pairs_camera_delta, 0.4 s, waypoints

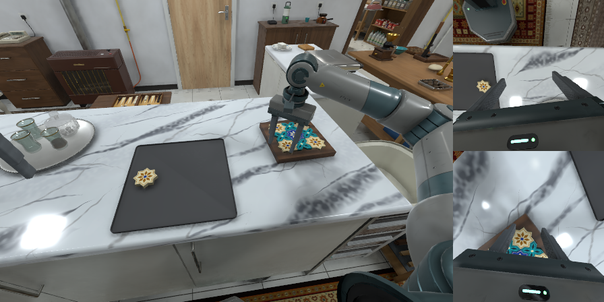R 197 -25 669, 0 72 70, -82 -40 41, 69. L -493 58 386, 0 72 70, -96 20 -21, 128. Base. Head -17 44. Camera 1414, 0 -72 -70

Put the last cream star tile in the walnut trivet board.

R: position x=-168 y=+12 z=-35 rotation rx=-0.1 ry=+0.5 rz=+0.2 | L: position x=-1 y=+0 z=+0 | base forward=+0 left=+0 turn_left=+0.0 | head pan=+0.1 tilt=+0.0
